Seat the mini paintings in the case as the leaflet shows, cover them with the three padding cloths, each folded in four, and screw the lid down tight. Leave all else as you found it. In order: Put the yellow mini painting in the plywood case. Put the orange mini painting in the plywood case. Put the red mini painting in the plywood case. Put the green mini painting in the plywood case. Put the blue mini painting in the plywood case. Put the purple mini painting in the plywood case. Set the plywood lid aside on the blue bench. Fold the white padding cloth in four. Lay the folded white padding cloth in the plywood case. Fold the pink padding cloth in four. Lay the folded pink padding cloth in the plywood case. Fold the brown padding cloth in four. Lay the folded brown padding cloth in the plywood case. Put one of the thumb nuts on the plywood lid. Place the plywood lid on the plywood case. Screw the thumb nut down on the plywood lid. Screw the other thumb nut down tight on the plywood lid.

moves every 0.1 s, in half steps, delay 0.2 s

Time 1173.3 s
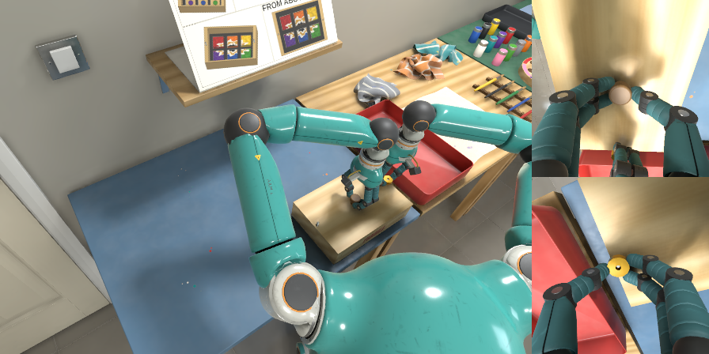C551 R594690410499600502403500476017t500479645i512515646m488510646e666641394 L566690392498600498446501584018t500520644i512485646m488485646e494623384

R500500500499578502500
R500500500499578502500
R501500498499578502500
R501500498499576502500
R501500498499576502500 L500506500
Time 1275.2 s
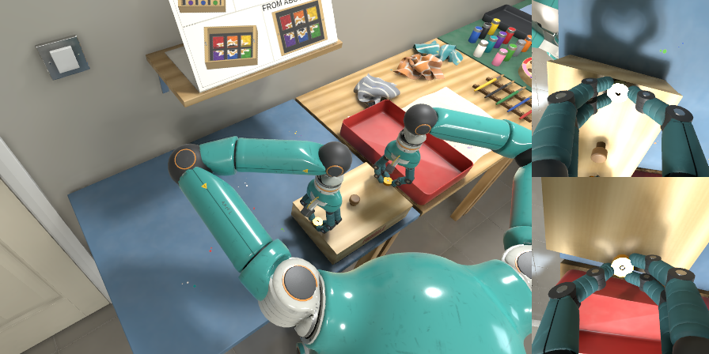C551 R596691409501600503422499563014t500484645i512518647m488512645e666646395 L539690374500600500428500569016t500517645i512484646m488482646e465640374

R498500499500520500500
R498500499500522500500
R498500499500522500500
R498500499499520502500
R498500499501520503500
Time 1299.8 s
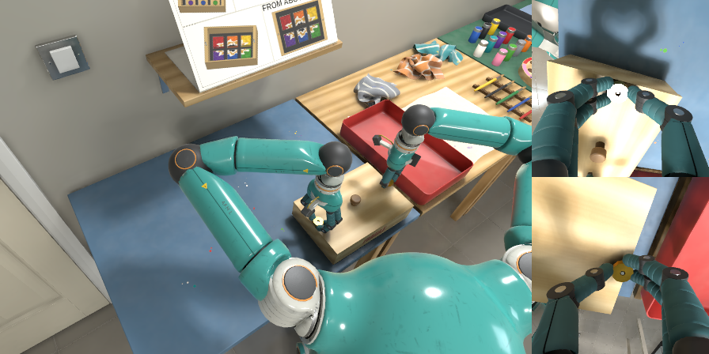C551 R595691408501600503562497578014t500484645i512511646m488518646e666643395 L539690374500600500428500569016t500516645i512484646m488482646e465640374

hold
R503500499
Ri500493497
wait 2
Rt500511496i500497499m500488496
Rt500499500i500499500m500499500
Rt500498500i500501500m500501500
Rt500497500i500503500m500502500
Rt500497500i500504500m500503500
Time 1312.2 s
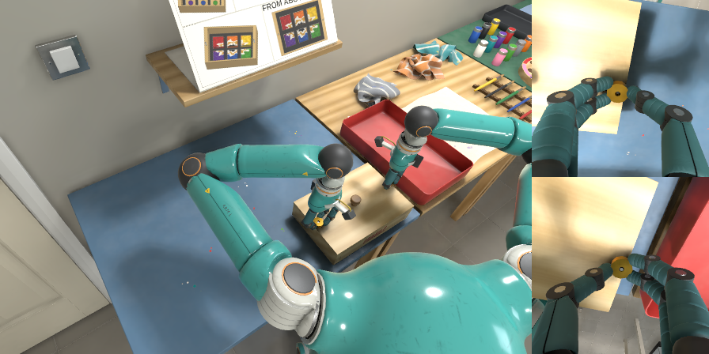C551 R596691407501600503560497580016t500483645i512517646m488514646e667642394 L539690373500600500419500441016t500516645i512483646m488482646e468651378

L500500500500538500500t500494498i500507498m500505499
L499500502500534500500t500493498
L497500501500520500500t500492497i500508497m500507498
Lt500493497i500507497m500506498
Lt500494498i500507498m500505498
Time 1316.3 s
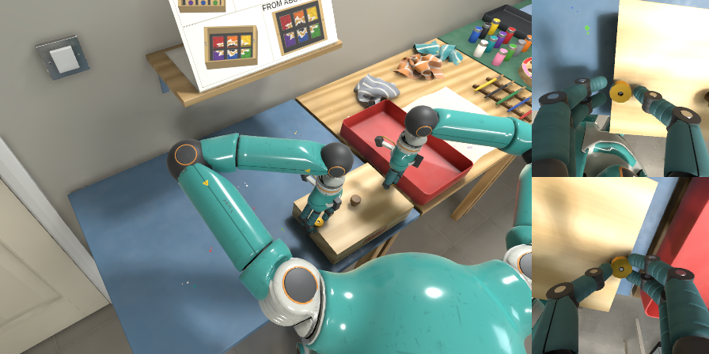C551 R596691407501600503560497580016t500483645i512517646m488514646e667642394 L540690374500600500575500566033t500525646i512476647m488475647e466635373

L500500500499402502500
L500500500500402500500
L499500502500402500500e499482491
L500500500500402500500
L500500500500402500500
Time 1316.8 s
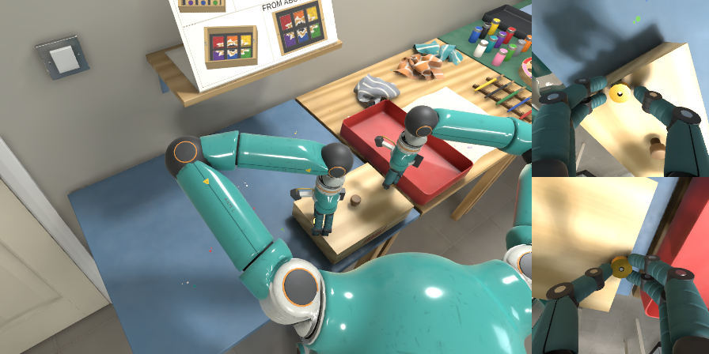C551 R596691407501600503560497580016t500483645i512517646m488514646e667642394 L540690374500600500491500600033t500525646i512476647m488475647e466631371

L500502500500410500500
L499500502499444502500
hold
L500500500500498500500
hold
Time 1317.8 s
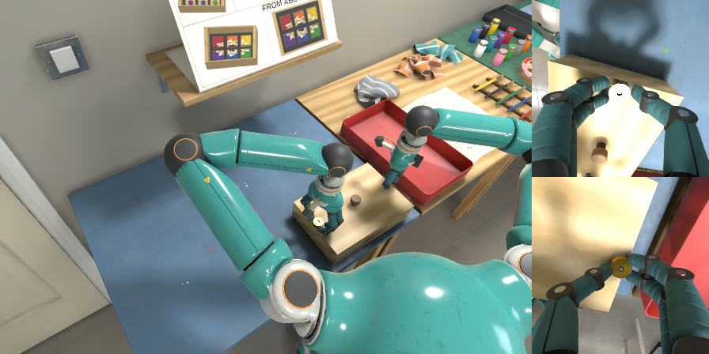C551 R596691407501600503560497580016t500483645i512517646m488514646e667642394 L540690374500600500428500569025t500521646i512479647m488479647e466627370

Li500505500m500506500
Li500505500m500501499
Lt500495498i500501499m500503498
Lt500490497i500503498m500506498
Lt500488496i500506497m500508497
Lt500491497i500505498m500507498
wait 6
L502502501500506500500
L502502501500538500500e502498501
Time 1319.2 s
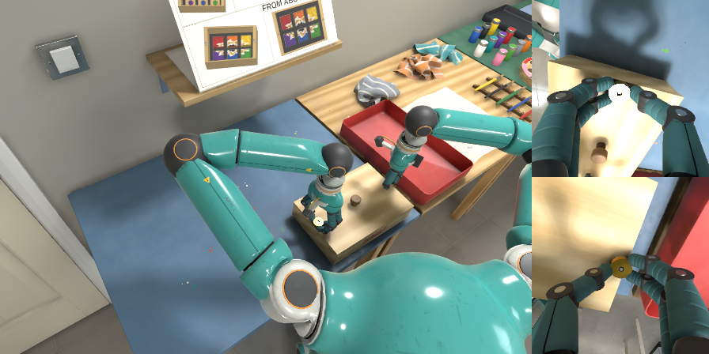C551 R596691407501600503560497580016t500483645i512517646m488514646e667642394 L540690374500600500428500569018t500519646i512484646m488483647e466627370

L500500500500574500500
L500500500498588499500t500490497i500506498m500508498
L500502500498590499500t500489496i500507498m500508497
L500502500501592498500
L500500500501592498500t500488496m500509497e499512504
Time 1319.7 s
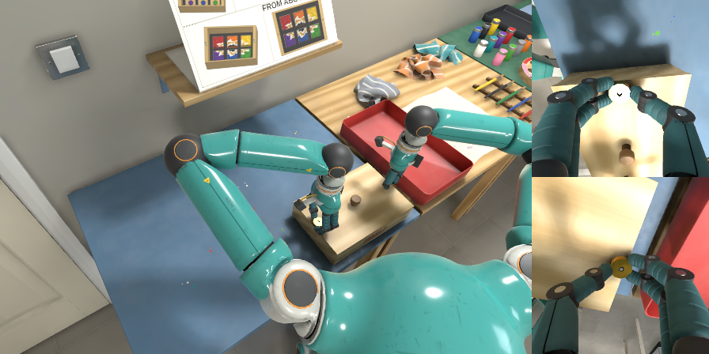C551 R596691407501600503560497580016t500483645i512517646m488514646e667642394 L540691374499600500466500594018t500519646i512484646m488483647e466629370

L500500500500592500500
L500502500500592500500
L500502500500590500500e502510505
R500508500501500498500 L500500500500590500500
L500500500498592499500
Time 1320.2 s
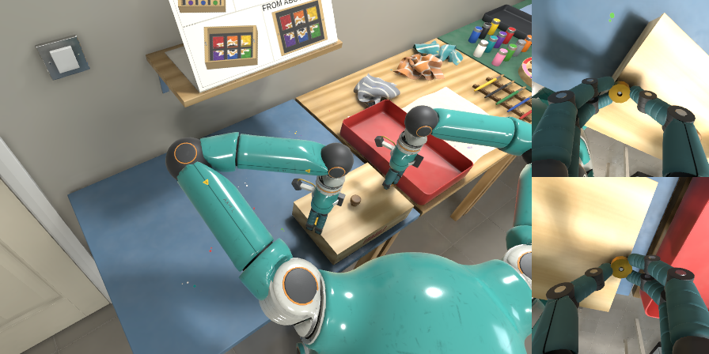C551 R596691407501600503560497580016t500483645i512517646m488514646e667642394 L540691374500600500551500586018t500519646i512485646m488484647e465633372

L498500499498592499500
L498500499500590500500t500490497i500506498m500507498e499512504
L498502499500590500500t500489496m500508498
L497500501500592500500t500488495i500507497m500508497
L497500501500592500500e499512504
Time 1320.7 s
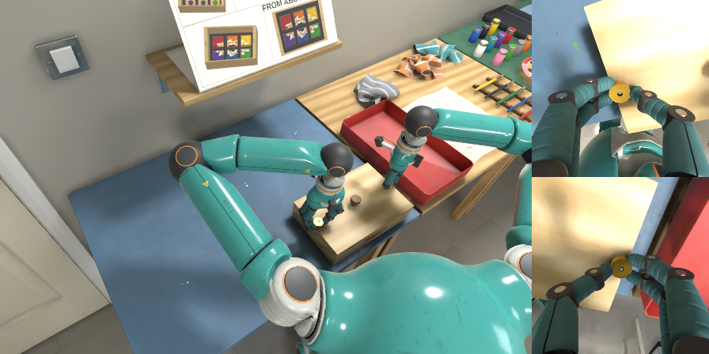C551 R596691407501600503559497580016t500483645i512517646m488514646e667642394 L540691374500600500599500517018t500519646i512485646m488484647e466637374

L497500501500592500500i500506498
L499500502500592500500
L499500502498590499500
L497500501498590499500e501510503
L497500501501592498500
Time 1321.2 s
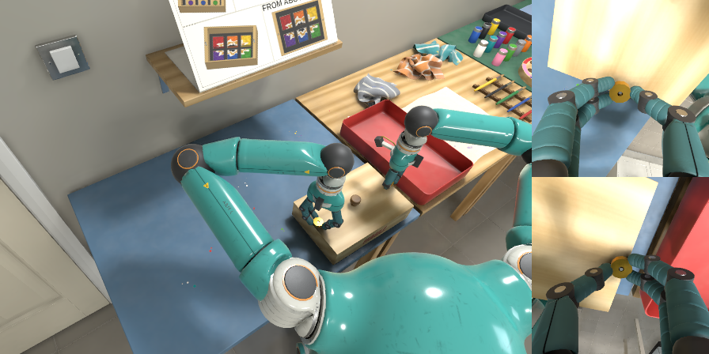C551 R596691407501600503560497580016t500483645i512517646m488514646e667642394 L540691374499600500576500435018t500519645i512485646m488484647e466642375

L499500502501592498500
L499500502500590500500
L499500502500590500500e504514506
L499500502500592500500
L499500502500592500500
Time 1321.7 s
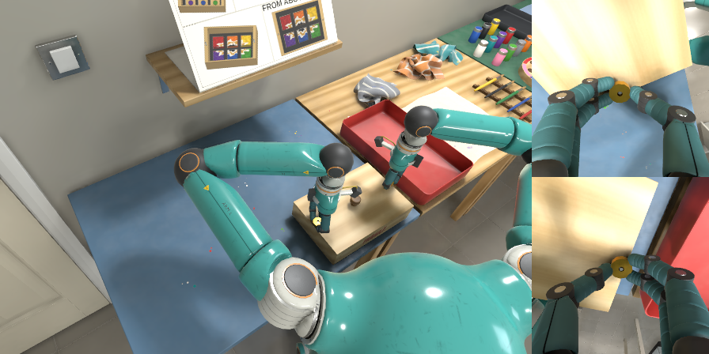C551 R596691407501600503560497580016t500483645i512517646m488514646e667642394 L540691374500600500500500400018t500519645i512485646m488484646e467646377

L499500502501590498500
L499500502501590498500e501516503
L499500502500592500500
L501500503500586500500
L501500503498552499500
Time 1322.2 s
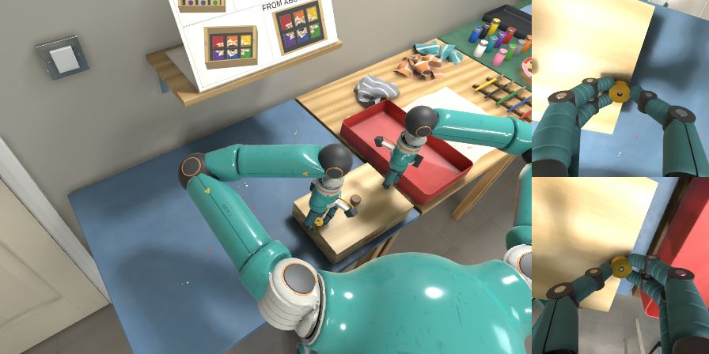C551 R596691407501600503560497580016t500483645i512517646m488514646e667642394 L540691374500600500423500436018t500519645i512485646m488484647e468651378

L501500503500518500500
hold
hold
Lt500494498i500504499m500504499
Lt500501500i500501500m500501500
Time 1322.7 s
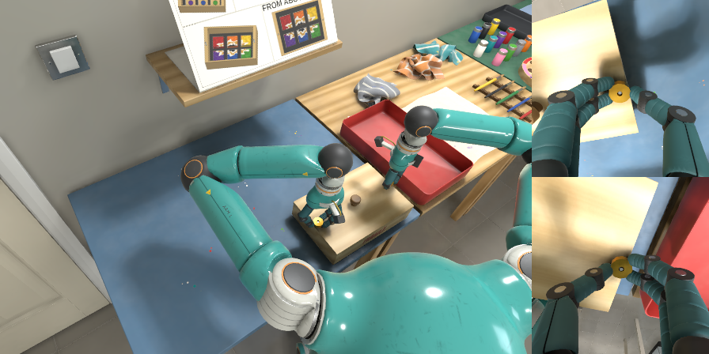C551 R596691407501600503560497580016t500483645i512517646m488514646e667642394 L540691374500600500404500473019t500520646i512484646m488484647e469655379

Lt500501500i500498500m500498500
Lt500502500i500497500m500497500
Lt500503500i500496500m500496500
Lt500505500i500493500m500493500
L500500500t500505500
Lt500502500
hold
Lt500499500i500499500
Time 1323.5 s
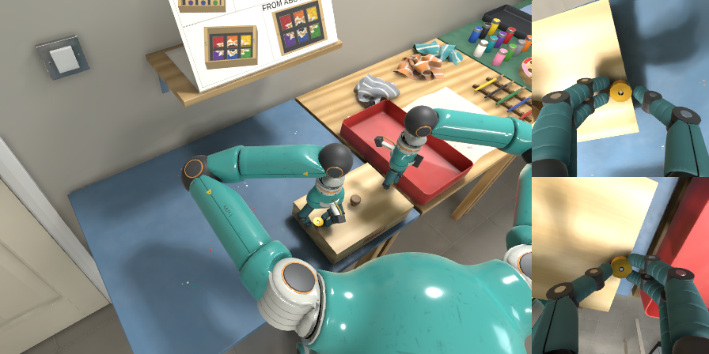C551 R596691407501600503560497580016t500483645i512517646m488514646e667642394 L540691374500600500404500472031t500526646i512478646m488477647e469654379

hold
L499500502
L499500502500478500500
L499500502499438502500e495482496
L500500500499412502500
L500500500500404500500
L500500500500402500500e492480493
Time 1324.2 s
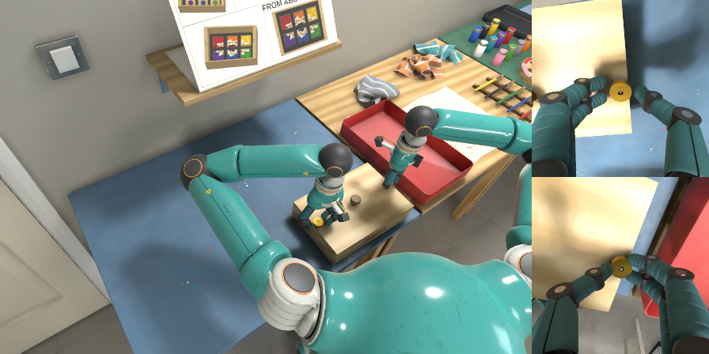C551 R596691407501600503560497580016t500483645i512517646m488514646e667642394 L540691374499600500412500452033t500526646i512476646m488475647e468653379

L499500502500402500500
L501500503500402500500e493478491
L499500502500402500500
L500500500500402500500
L500500500500402500500e500482494
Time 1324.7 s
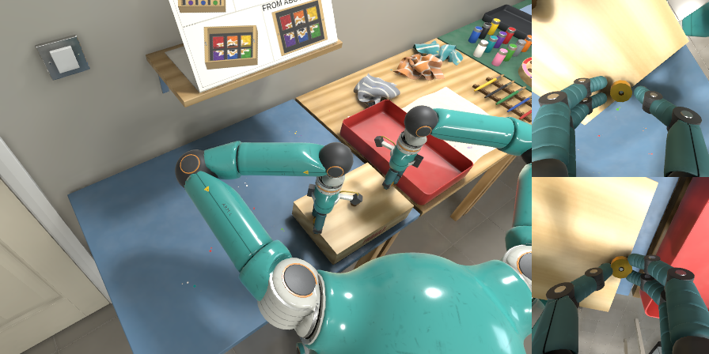C551 R596691407501600503560497580016t500483645i512517646m488514646e667642394 L540691374500600500486500401033t500526646i512476646m488475647e467647377

L500500500499402502500
L500500500499402502500e496476492
L500502500500402500500
L499500502502404501500
L499500502502404501500
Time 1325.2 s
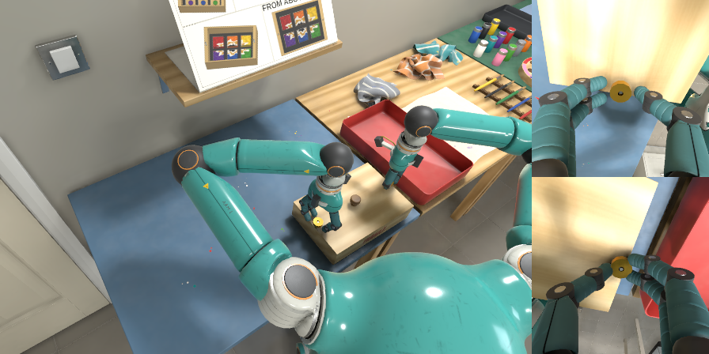C551 R596691407501600503560497580016t500483645i512517646m488514646e667642394 L540691374500600500572500430033t500526646i512476646m488475647e466641375

L500500500500402500500
L500500500500402500500e496482492
L500500500499402502500
L500500500499402502500
L501500503500402500500e499478491
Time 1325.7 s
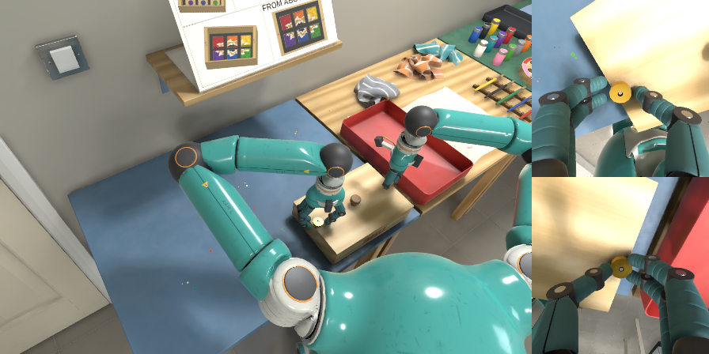C551 R596691407501600503560497580016t500483645i512517646m488514646e667642394 L540691374500600500599500516033t500526646i512476646m488475647e465637374

L499500502500402500500
L500500500500402500500
L500500500500404500500
L499500502499404502500
L499502502499402502500e504484495
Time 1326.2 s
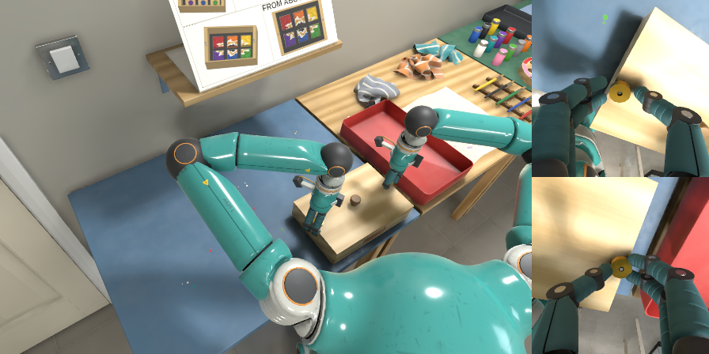C551 R596691407501600503560497580016t500483645i512517646m488514646e667642394 L540691374500600500545500589033t500526646i512476646m488475647e465633372

L502500501502402501500
L500500500502402501500
L500500500500402500500e501482492
L500500500500424500500
L499500502500464500500
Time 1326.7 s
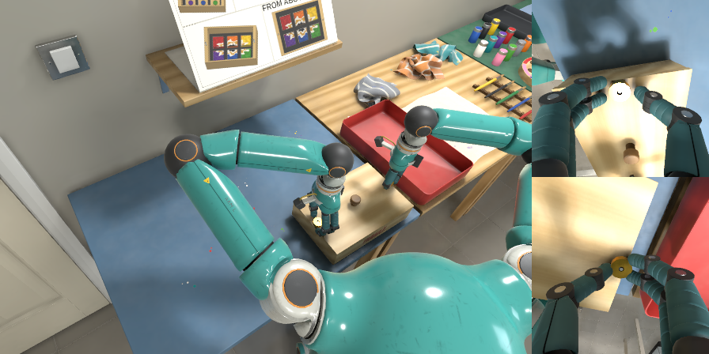C551 R596691407501600503560497580016t500483645i512517646m488514646e667642394 L540691374500600501455499590033t500526646i512476646m488475647e466629370

hold
L500500500
hold
Lt500494500i500505500m500505500
hold
Lt500494500m500505500
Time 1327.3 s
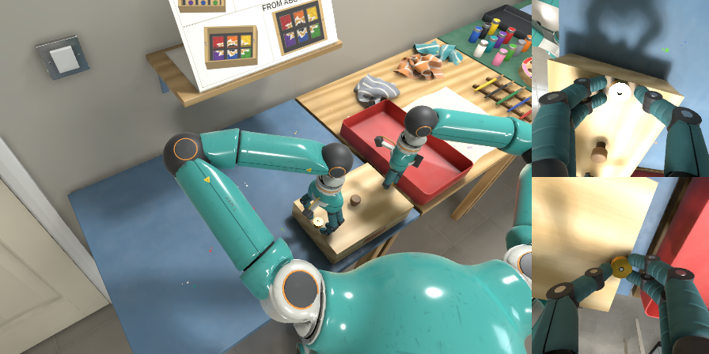C551 R596691407501600503560497580016t500483645i512517646m488514646e667642394 L540691374500600500428500569033t500526646i512476646m488476647e466627369

Lt500494500i500505500m500505500
Lt500499500i500505500m500505500
Li500505500m500505500
Li500499500m500505500
Li500499500m500506500
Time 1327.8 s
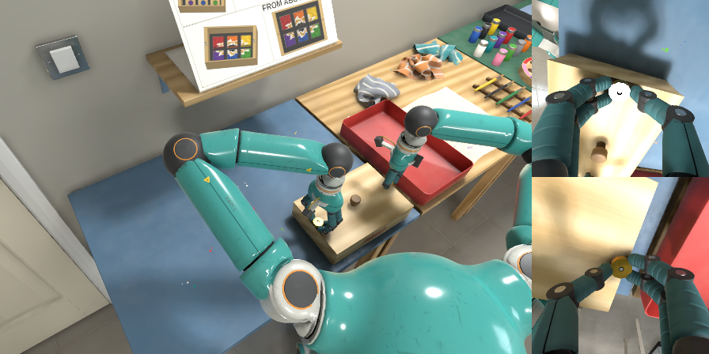C551 R596691407501600503560497580016t500483645i512517646m488514646e667642394 L540691374500600500428500569020t500520646i512482647m488483647e466627369

Lt500495498i500503499m500502499
Lt500491497i500507498m500504498
hold
Lt500493498i500505499
Lt500493498i500506498m500505498
Lt500492497i500507498m500506498
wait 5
L499502502500506500500
L499502502500538500500
L500500500500572500500
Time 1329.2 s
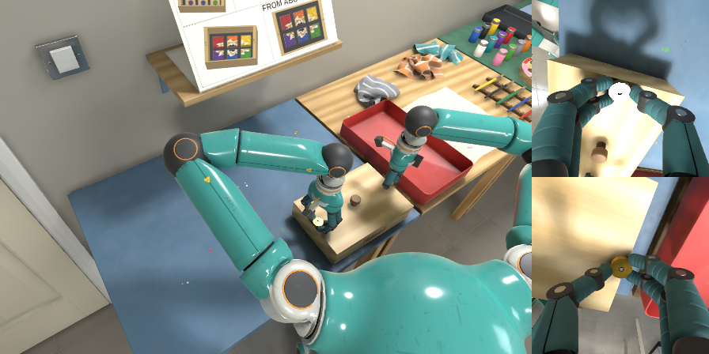C551 R596691407501600503560497580016t500483645i512517646m488514646e667642394 L540691374500600500428500570017t500519645i512483647m488485647e466627369

L500500500500588500500e501510504
L500502500500592500500
L500500500500592500500
L499500502498592499500
L499500502498592499500e501510504
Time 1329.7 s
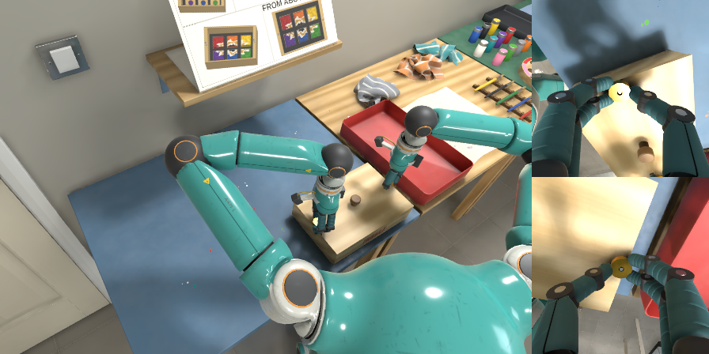C551 R596691407501600503560497580016t500483645i512517646m488514646e667642394 L540691374500600500492500600017t500519645i512483647m488485647e466630371

L499500502500590500500
L499500502500590500500t500491497m500507497
L499500502501592498500t500492498
L499500502501592498500t500491497e499514504
L499500502500590500500t500490497i500508497m500508497
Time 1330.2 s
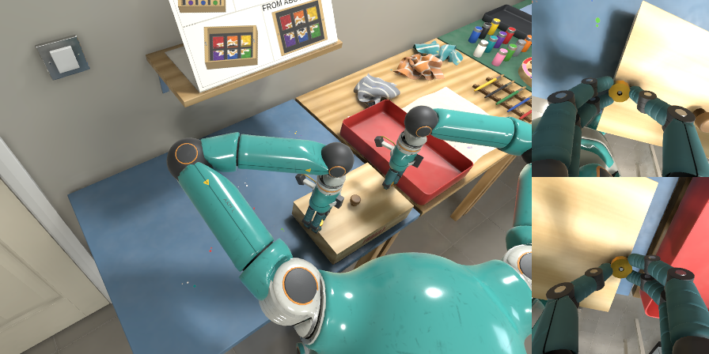C551 R596691407501600503560497580016t500483645i512517646m488514646e667642394 L540691374499600500571501570017t500518645i512484647m488485647e466634373

L499500502500590500500t500489496i500509497m500509497
L499500502501592498500e499510502
L499500502501592498500i500508497
L499500502500590500500
L499500502500590500500
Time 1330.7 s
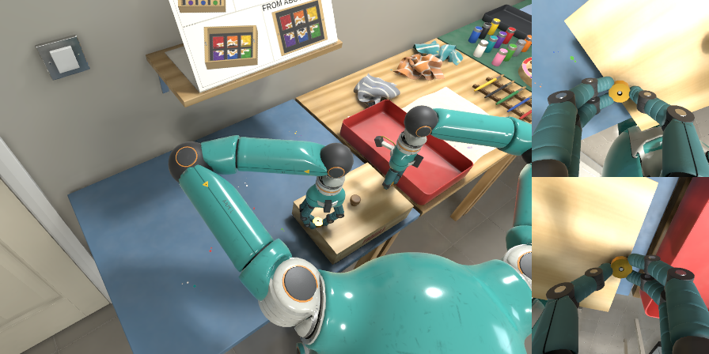C551 R596691407501600503560497580016t500483645i512517646m488514646e667642394 L540691374500600500600500490016t500518646i512484646m488486646e466638374

L499500502500592500500e504514506
L501500503500592500500
L501500503498592499500
L501500503498592499500e501512504
L501500503501590498500
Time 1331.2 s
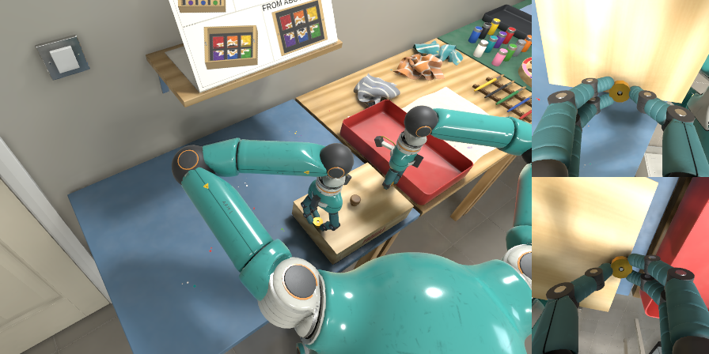C551 R596691407501600504560497580016t500483645i512517646m488514646e667642394 L540691374499600500557501418016t500518646i512484646m488486646e466642376

L501500503501590498500
L501500503500592500500
L501500503500592500500e504514506
L501500503499590497500
L502500501499590497500
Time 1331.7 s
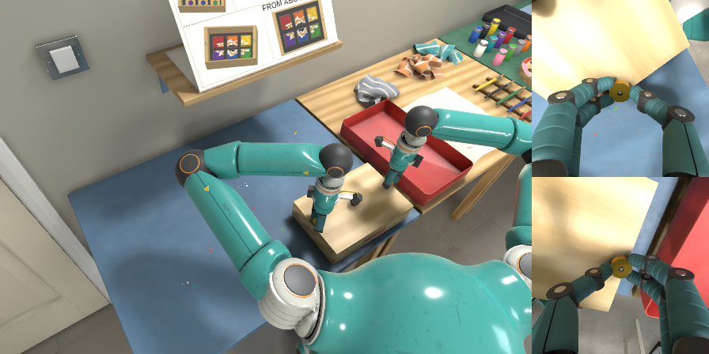C551 R596691407501600503560497580016t500483645i512517646m488514646e667642394 L540691374499600500473500404016t500519646i512484646m488486646e467647377

L502500501500592500500
L502500501500592500500e508514507
L502498501500586500500
L502498501500552500500
L502500501500518500500
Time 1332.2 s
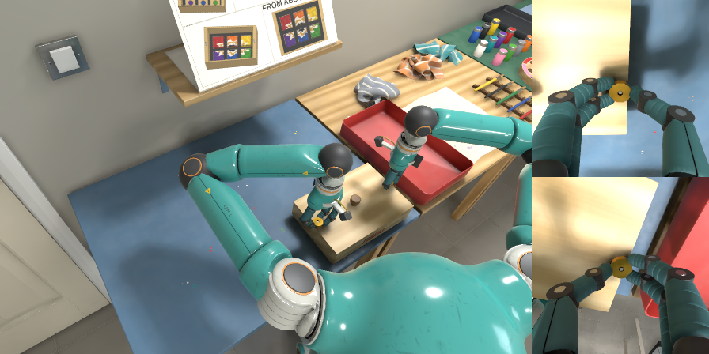C551 R596691407501600503560497580016t500483645i512517646m488514646e667642394 L540691374499600500409500458016t500519646i512484646m488486646e468652379

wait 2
Lt500492497i500505498m500506497
Lt500497499i500502499m500502499
Lt500501500i500499500m500499500
Lt500502500i500498500m500498500
Lt500503500i500497500m500496500
Lt500504500i500495500m500496500
Lt500506499i500494500m500491500
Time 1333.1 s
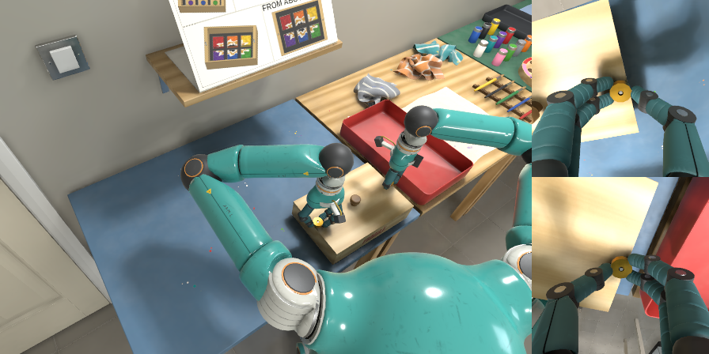C551 R596691407501600503560497580016t500483645i512517646m488514646e667642394 L540691374499600500404499472020t500521646i512483646m488485646e469654379

Lt500503499i500495500m500493500
Lt500501500
Li500498500
L499500502
hold
